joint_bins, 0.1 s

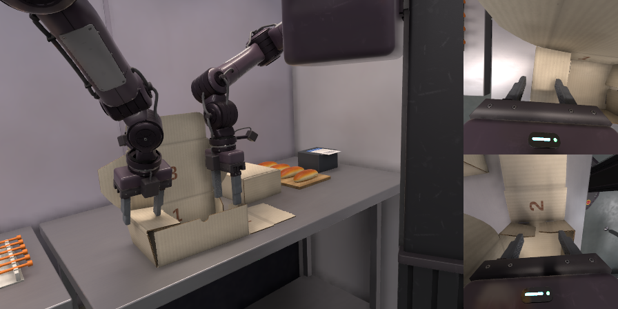R joints 70 20 -107 99 -69 -22 103, 348 -37 87, -1 1 -100, -91 42 1, 72. L joints 77 49 -118 108 -35 -28 -68, 454 158 98, 34 -16 -93, -42 -91 0, 60. Torso joints 930. Base. Camera -93 692 367, 49 -85 -20, -87 -49 -7

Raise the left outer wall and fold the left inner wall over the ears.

128 128 128 128 128 128 128 169 124 125 127 124 133 127 126 140 128 128 128 128
